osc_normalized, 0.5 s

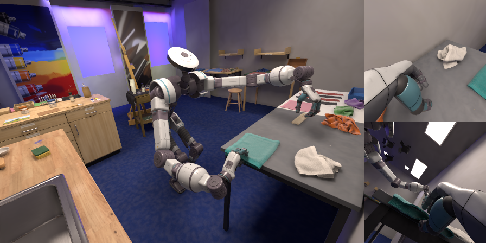R 772 -136 805, 1 94 -34, 0 34 94, 31, tips 21 31 153, 30 83 155, 6 81 155. L 901 331 965, -20 -14 -97, -96 20 17, 37, tips 21 -29 153, 30 -86 154, 6 -87 154. Base. Camera 1176 -867 1407, -72 57 -41, 65 76 -8

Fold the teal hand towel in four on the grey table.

[0.001, -0.016, 0.020, 0.000, 0.000, 0.000, 0.81, 0.001, 0.047, 0.001, 0.000, -0.056, 0.001, 0.000, -0.060, 0.001, 0.000, 0.000, 0.000, 0.000, 0.000, 0.000, 0.38, 0.000, 0.000, 0.000, 0.000, 0.000, 0.000, 0.000, 0.000, 0.000, 0.000, 0.000, 0.000]
